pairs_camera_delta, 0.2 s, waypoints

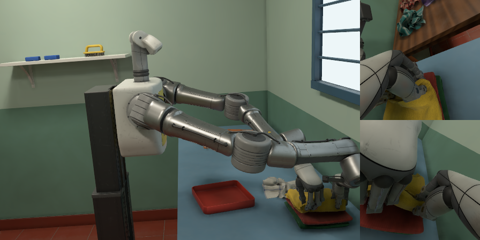R 559 293 1255, 6 91 41, 22 -41 88, 4, tips 16 38 135, 27 57 137, 7 60 136, -12 53 132. L 449 301 1257, 8 92 39, -36 -34 87, 5, tips 17 -43 133, 24 -63 134, 6 -64 135, -12 -61 132. Base. Camera 1482, -7 -97 -22

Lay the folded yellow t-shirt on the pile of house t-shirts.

R: position x=+0 y=-3 z=-5 grip=+49 thumb thumb_x=-4 thumb_y=-24 thumb_z=-2 index index_x=-2 index_y=+30 index_z=-1 middle middle_x=+0 middle_y=+27 middle_z=-1 ring ring_x=+0 ring_y=+33 ring_z=+0 | L: position x=+0 y=-3 z=-4 rotation rx=+0.0 ry=-0.1 rz=+0.0 grip=+47 thumb thumb_x=-5 thumb_y=+28 thumb_z=+2 index index_x=+0 index_y=-21 index_z=+1 middle middle_x=+0 middle_y=-20 middle_z=+1 ring ring_x=+0 ring_y=-20 ring_z=+0 | base forward=+0 left=+0 turn_left=+0.0
